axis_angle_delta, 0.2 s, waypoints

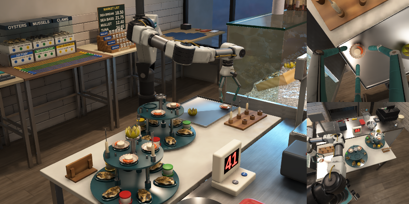R 528 -103 68, -1 0 -100, -99 -15 1, 79, tips 0 -46 199, 40 23 199, -40 23 199. Base. Camera 763 -2118 820, -30 88 -36, 95 31 -2

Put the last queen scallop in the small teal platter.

position: 0.1 0.1 -2.1; rotation: 0.05 -0.24 0.97 1.6; gripper: 8.0; thumb: 0.0 0.0 0.0; index: 0.0 0.0 0.0; middle: 0.0 0.0 0.0
base: 0.0 0.0 0.0
